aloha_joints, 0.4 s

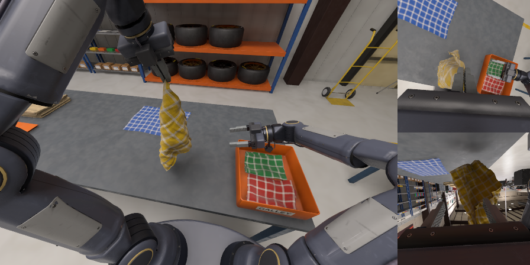R joints 18 27 18 98 48 67 -116, 469 -63 1043, 0 95 -31, -100 0 0, 77. L joints -32 6 1 57 -23 101 -145, 415 175 1310, 41 -14 -90, 19 -96 23, 3. Torso joints 452. Base. Head 10 45. Camera 52 14 1469, 70 12 -71, 17 -98 0
[-0.564, 0.105, 0.017, 0.990, -0.396, 1.766, -2.529, 0.02, 0.316, 0.473, 0.319, 1.708, 0.843, 1.173, -2.021, 0.70, 0.452, 0.000, 0.000, 0.000, 0.174, 0.785]

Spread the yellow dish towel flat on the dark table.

[-0.473, 0.152, -0.010, 0.898, -0.178, 1.831, -2.585, 0.00, 0.316, 0.472, 0.319, 1.708, 0.843, 1.173, -2.020, 0.70, 0.452, 0.000, 0.000, 0.000, 0.172, 0.785]
